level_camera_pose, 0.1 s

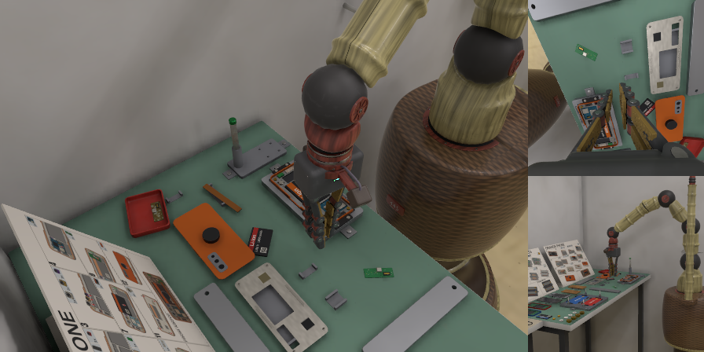R 73 647 491, -1 100 0, -88 0 -47, 14. Base. Camera 1567, -3 72 69, 100 4 0
R518662373499600500412500453014 B500500500

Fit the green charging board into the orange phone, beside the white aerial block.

R532663368500600500403500474014
